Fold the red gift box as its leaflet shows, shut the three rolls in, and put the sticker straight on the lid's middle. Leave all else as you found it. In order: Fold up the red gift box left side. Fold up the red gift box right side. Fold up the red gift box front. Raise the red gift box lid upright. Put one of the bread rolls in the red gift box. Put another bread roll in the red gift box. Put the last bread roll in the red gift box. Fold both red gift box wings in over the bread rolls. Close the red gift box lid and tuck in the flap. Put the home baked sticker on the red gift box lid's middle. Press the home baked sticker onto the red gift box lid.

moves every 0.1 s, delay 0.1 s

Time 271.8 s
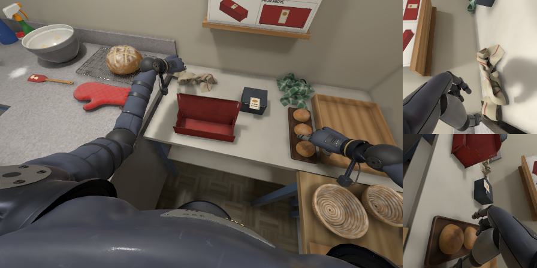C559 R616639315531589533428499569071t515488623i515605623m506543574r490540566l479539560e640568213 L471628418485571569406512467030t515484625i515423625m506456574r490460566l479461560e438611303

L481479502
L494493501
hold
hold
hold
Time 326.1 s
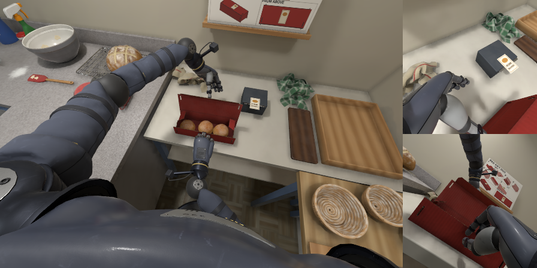C559 R504647327509567574510426566000t515537624i516557626m506544574r490540566l479539559e553633216 L520629378529577444451461422096t515512623i521395625m504394625r487393622l473398604e442577326

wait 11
R501500502 L500500498
R501500504500500499500 L499499495
R501500505 L498499494500499500500
R501500505 L497500494499499500500t500497501i500502501m500503500r500503500l499500500
R501500504 L496502487496500501500
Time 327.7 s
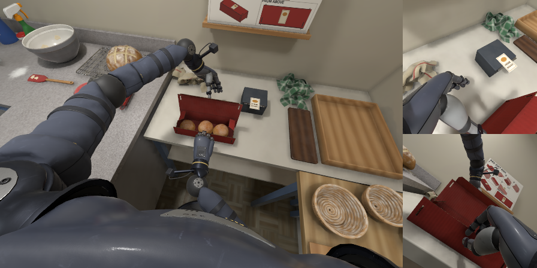C559 R505647328510567574509426566000t515537624i516557626m506544574r490540566l479539559e553633217 L520629376529577444451461422096t515512623i521396625m504394625r487393622l472398603e439578325

R501500503 L494504480494500502500t500494501i500504501m500504500r500504500l500503501
R500500502 L492506478492500502500t500496501i501501500m500501500r500505500
R499501502 L492507479492500501500t500491502i500503501m500502500r500506500l500502501
R498502502 L492508482493500501500t500480502i500509502m500505501r500505500
R498502502i499503501e505501507 L493509484493500502500t500468500i499516503m500509501
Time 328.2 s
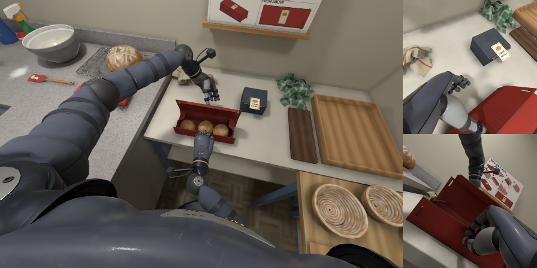C559 R504648330510567574509426566000t515537624i516554625m506544574r490540566l479539559e553633218 L516631366527571435453451427088t516502626i521400626m504398625r487402622l473404607e434580324

R498502502i499504501e508501510 L494510485494501502500t501467497i500517502m500510500
R498503502e507501509 L495510487495500501500t501481497i500512500m500508500r500503500l500501500
R498505501 L494509488497500500500t498521499i501497497m500507499r500510500l500507503
R498506501i499505502 L494508489497500500500t497533500i501496497l499505502
R498507501i499506502 L494508490t496539499i500494498m500501500r500504500l500502501
